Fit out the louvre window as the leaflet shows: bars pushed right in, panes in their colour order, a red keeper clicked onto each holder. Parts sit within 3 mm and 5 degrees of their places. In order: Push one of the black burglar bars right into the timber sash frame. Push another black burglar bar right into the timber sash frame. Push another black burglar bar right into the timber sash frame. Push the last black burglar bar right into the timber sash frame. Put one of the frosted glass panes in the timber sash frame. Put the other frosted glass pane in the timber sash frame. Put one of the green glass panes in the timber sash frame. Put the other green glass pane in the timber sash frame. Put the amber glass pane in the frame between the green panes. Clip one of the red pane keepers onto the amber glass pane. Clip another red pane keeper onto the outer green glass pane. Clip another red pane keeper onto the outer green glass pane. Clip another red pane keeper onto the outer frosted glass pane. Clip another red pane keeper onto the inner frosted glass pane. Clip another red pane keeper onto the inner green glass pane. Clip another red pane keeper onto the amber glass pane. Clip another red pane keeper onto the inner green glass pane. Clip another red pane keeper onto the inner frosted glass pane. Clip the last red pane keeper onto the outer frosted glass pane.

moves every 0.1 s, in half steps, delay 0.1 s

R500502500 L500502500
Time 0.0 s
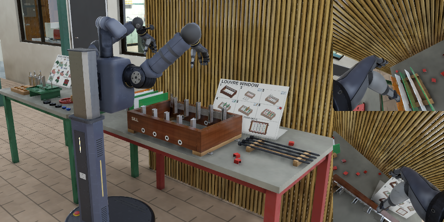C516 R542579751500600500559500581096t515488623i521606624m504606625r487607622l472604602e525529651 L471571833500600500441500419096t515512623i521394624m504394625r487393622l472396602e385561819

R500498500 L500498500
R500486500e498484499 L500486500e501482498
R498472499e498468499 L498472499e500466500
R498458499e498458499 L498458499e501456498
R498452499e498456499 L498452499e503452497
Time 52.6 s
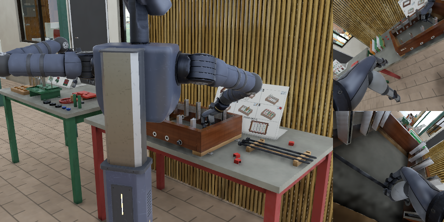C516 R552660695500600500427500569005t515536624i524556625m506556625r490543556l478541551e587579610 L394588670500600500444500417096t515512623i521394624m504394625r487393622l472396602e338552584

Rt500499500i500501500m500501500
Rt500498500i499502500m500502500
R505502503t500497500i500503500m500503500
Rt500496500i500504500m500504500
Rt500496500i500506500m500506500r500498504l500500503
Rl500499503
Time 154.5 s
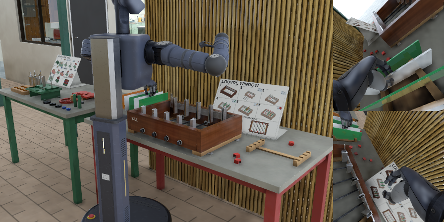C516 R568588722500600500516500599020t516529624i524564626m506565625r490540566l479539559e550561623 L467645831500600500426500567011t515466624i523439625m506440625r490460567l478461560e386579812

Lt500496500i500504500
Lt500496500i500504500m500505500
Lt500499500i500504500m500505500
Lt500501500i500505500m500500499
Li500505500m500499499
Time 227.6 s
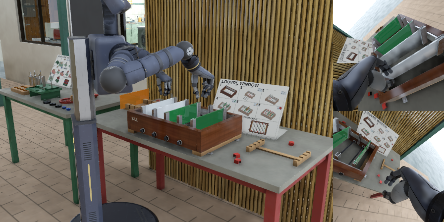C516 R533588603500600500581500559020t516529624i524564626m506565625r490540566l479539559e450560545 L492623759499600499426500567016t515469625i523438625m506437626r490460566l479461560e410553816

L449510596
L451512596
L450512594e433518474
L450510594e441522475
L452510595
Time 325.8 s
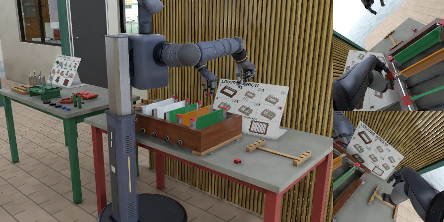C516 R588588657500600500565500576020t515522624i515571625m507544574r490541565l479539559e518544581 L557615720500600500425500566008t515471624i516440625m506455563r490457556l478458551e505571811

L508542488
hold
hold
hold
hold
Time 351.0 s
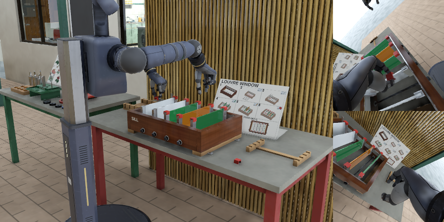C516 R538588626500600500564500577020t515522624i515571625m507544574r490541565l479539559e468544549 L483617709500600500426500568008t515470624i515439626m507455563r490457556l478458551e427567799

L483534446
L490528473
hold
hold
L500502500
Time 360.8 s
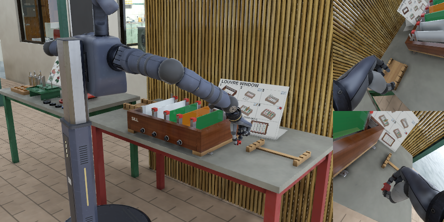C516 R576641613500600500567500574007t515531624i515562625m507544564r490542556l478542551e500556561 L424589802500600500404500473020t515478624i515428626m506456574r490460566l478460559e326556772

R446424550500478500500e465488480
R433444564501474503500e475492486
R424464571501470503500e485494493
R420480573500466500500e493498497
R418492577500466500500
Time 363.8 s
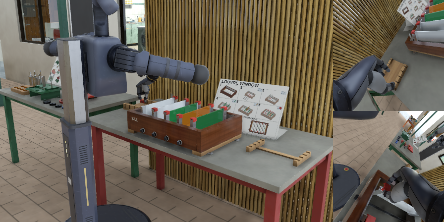C516 R464622715500600500428500569008t515531624i515562625m507545563r490543556l478542551e534574640 L424589802500600500404500473020t515478624i515428626m506456574r490460566l478460559e326557772

hold
hold
hold
R502518501501500503500
R503532503504500506500
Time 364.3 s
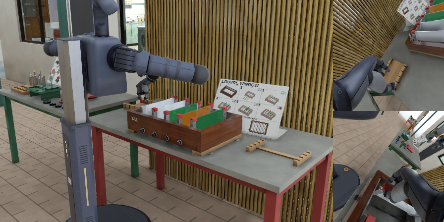C516 R464622715500600500427500569007t515531624i515562625m507545563r490543556l478542551e534574639 L424589802500600500404500473020t515478624i515428626m506456574r490460566l478460559e326557772

R501532503502502505500
R502528501
R500526500
R500524500
R500524500
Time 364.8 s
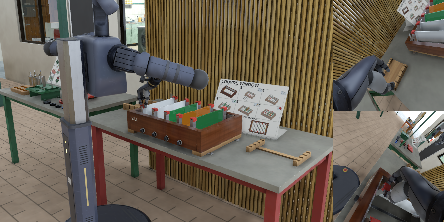C516 R464629716497600501428497569008t515531624i515562625m507545563r490543556l478542551e533580637 L424589802500600500404500473020t515478624i515428626m506456574r490460566l478460559e326557772

R501528498
hold
R502522501
R502508501
R503494499
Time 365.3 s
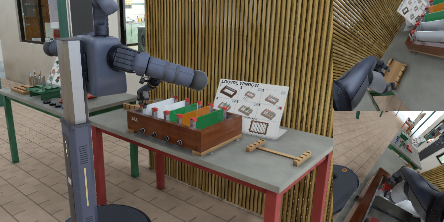C516 R464630716497600502428497569008t515531624i515562625m507545563r490543556l478542551e533580637 L424589802500600500404500473020t515478624i515428626m506456574r490460566l478460559e326556772

R502494501
hold
hold
hold
hold
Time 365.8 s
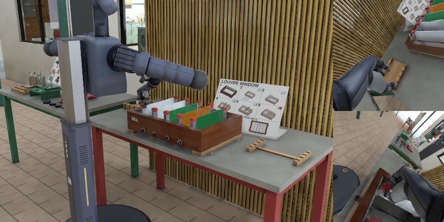C516 R464630716497600501428497569008t515531624i515562625m507545563r490543556l478542551e533580637 L424589802500600500404500473020t515478624i515428626m506456574r490460566l478460559e326557772

Rt503527490i505474489
Rt501509497i502491497
Rt500499500i500501500
Rt500498500i500502500
Rt500497500i500503500
Rt500497500i500503500
Rt500494500i500507500m500499505r500498504l500499504
Ri500505500m500499506l500499503
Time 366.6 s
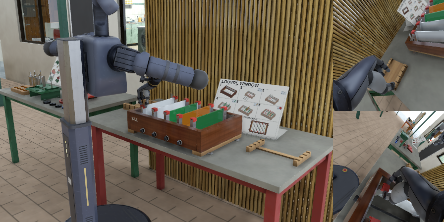C516 R464629716497600501428497570014t515527624i516566625m507545563r490543556l478542551e533580637 L424589802500600500404500473020t515478624i515428626m506456574r490460566l478460559e326557772

Rm499500506r500498507l501498506
Rt500499500m499500506l500500503
R501498498t500496500i499505500m500499505r500500504l500500503
R511470494500504500500t500487500i499513500r500500502l500500502
R526444486500510500500m500500502r500500502
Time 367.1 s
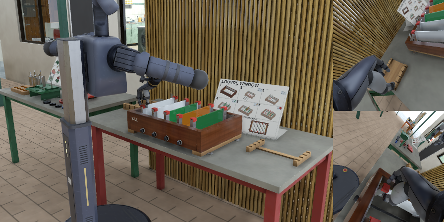C516 R464628716497600501428497569021t515521624i515572625m506544572r490540563l478540557e533579637 L424589802500600500404500473020t515478624i515428626m506456574r490460566l478460559e326557772

R550444472500522500500i500508500r500500502
R572456458500532500500l501500501
R581462449499536502500e498458394
R579462444497538501500e491458390
R574464439498538499500l500499501e480460390
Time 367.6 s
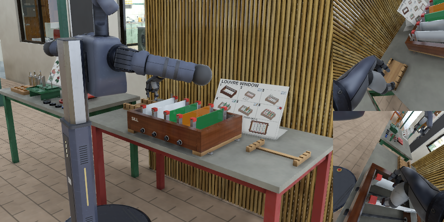C516 R479615707497600502445497584040t515509624i515584625m506544574r490540566l479540559e535570618 L424589802500600500404500473020t515478624i515428626m506456574r490460566l478460559e326556772

R571464436498538499500
R567464432498536499500
R563464425498536499500
R557464418498536499500
R553464414498536499500
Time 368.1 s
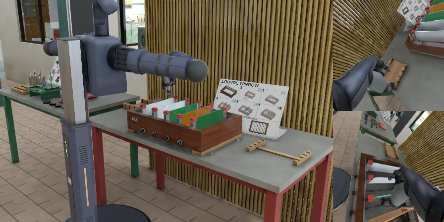C516 R498604689498600502478498597040t515509624i515584625m506544574r490540566l479539560e525561588 L424589802500600500404500473020t515478624i515428626m506456574r490460566l478460559e326556772

R547466412498534499500
R542466409498534499500
R539468406497532501500
R534474408497530501500e396488430
R526496424498526499500e411494450
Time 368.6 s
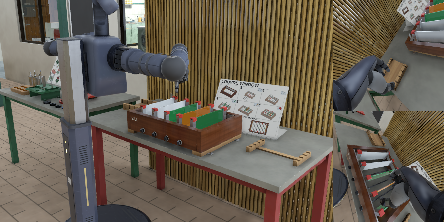C516 R511594665499600501510499599040t515509624i515584625m506544574r490540566l479539560e500554561 L424589802500600500404500473020t515478624i515428626m506456574r490460566l478460559e326556772

R519518445498518499500e434500467
R513518473500508500500
R506508492
hold
hold
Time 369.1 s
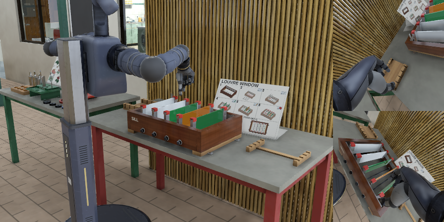C516 R516595652499600502524499597040t515509624i515584625m506544574r490540566l479539560e485553553 L424589802500600500404500473020t515478624i515428626m506456574r490460566l478460559e326556772

hold
hold
hold
hold
hold
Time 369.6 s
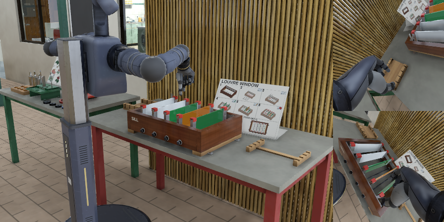C516 R516595652499600501524499597040t515509624i515584625m506544574r490540566l479539560e485553553 L424589802500600500404500473020t515478624i515428626m506456574r490460566l478460559e326556772

hold
hold
hold
hold
hold
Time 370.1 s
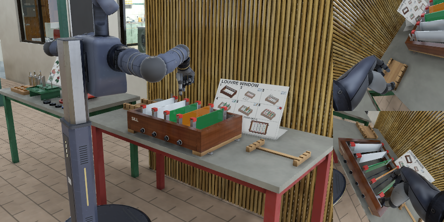C516 R516595652499600501524499597040t515509624i515584625m506544574r490540566l479539560e485553553 L424589802500600500404500473020t515478624i515428626m506456574r490460566l478460559e326556772

done
